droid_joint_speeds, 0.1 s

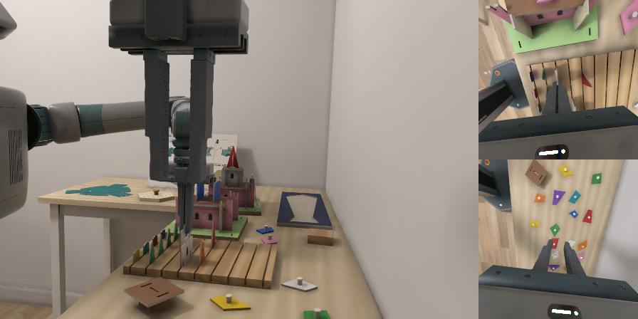R joints 140 57 -125 91 -65 98 -46, 561 -458 288, 0 0 -100, 96 -27 0, 30. L joints 99 28 -98 114 96 -83 -18, 525 77 64, 0 -1 -100, 97 -22 0, 2. Torso joints 590. Base. Camera 600 -832 340, 6 99 -11, 100 -6 3

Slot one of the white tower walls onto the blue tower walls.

[0.00, 0.00, 0.00, 0.00, 0.00, 0.00, 0.00, 0.77, 0.04, 0.00, 0.03, -0.02, 0.06, -0.03, -0.02, 1.00, 0.000, 0.000, 0.000, 0.00]
